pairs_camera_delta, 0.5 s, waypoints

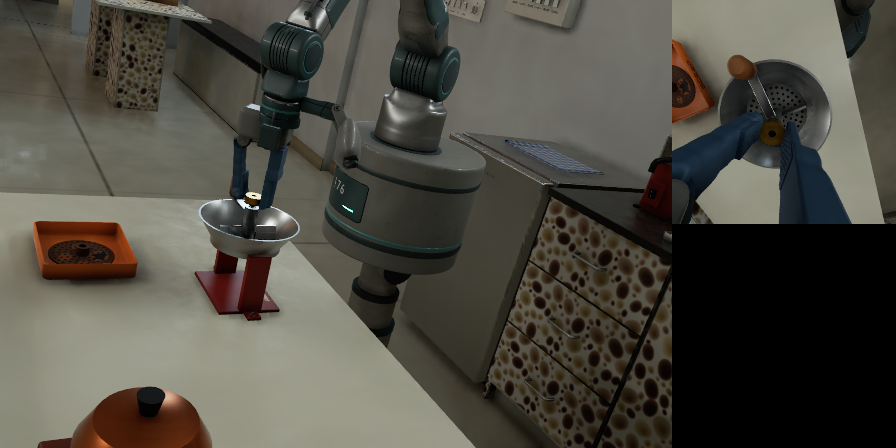R -123 -41 1154, -22 91 36, 96 28 -10, 28. Camera 580, 22 -91 -35

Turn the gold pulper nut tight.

position x=-11 y=+2 z=-10 rotation rx=-15.1 ry=+60.8 rz=+23.7 grip=-28
